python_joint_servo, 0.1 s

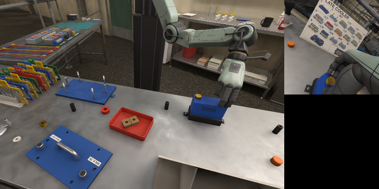R joints -54 30 76 -35 -93 65, 543 444 128, 0 -1 -100, 95 -30 0, 38, tips 20 27 149, 31 84 149, 8 85 149, -14 49 79. Torso joints 715. Camera 1079 192 518, -77 -16 -62, -21 98 2
arm.servo_j([-0.938, 0.527, 1.329, -0.611, -1.615, 1.138])
arm.gripper.move(0.038)
arm.move_thumb(0.020, 0.027, 0.149)
arm.move_index(0.031, 0.084, 0.149)
arm.move_middle(0.008, 0.085, 0.149)
arm.move_ring(-0.014, 0.049, 0.079)
torso.move(0.715)

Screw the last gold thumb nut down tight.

arm.servo_j([-0.885, 0.439, 1.477, -0.468, -1.468, 0.794])
arm.gripper.move(0.030)
arm.move_thumb(0.020, 0.036, 0.147)
arm.move_index(0.030, 0.081, 0.148)
arm.move_middle(0.008, 0.082, 0.148)
arm.move_ring(-0.014, 0.049, 0.077)
